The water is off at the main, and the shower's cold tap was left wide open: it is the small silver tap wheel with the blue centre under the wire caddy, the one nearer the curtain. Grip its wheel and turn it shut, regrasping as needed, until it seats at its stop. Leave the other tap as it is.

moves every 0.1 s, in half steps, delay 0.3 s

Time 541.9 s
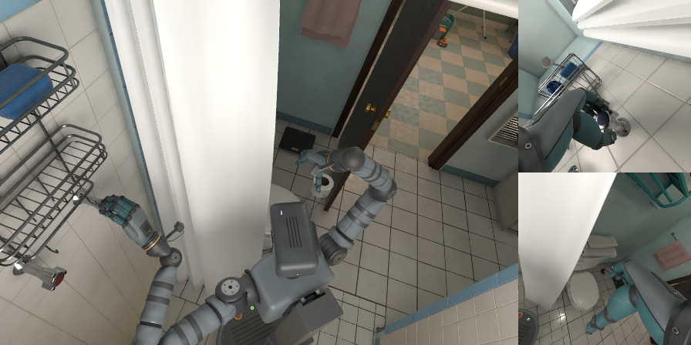C553 R568699398500600500456500590096t515488623i521606624m504606625r487607622l472604602e627695387 L423699361406500533492597477040t516482625i521428626m504425625r487423622l472427609e460736272

L501502496483500507500t501474491i499517495r501505499
L502502494465500512500t501474490i499520494m500511497r501505499l500503500
L502502494447500518500t500474490m500511497r501505499
L501502496435500523500t497475491i500522494
L502502494428500525500t495475491r501504499
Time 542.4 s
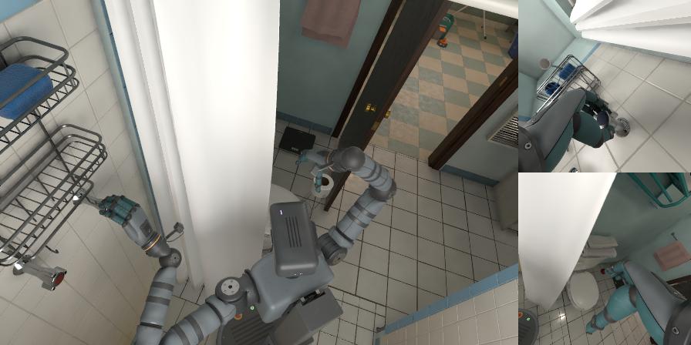C553 R568699398500600500456500590096t515488623i521606624m504606625r487607622l472604602e627695387 L423700361406500533488594469027t519471623i521430625m504428625r487426622l472431609e463734268

L502502494424500526500
L502500494421500526500t493476491m502511497r502505499
L502500494425502525500
L502500494449502516500
L503500497472500510500t493475491
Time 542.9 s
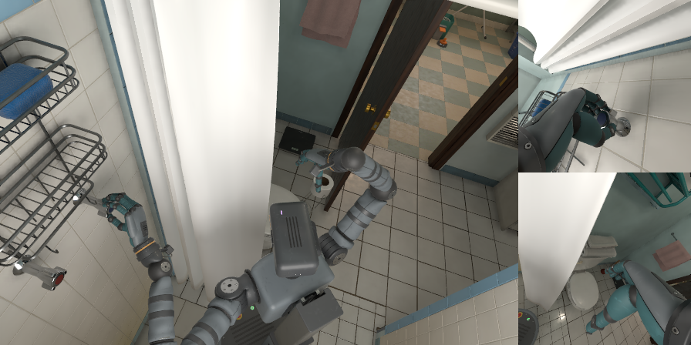C553 R568699398500600500456500590096t515488623i521606624m504606625r487607622l472604602e627695387 L423700360406500533472554421025t522470623i523430626m503428625r486427621l472433609e484716261

L501502496482500505500
L501502496485500505500t492475490e509488505
L501500496485500505500e502496501
L500500494485500505500e502498501
L501500496485500505500e503496503
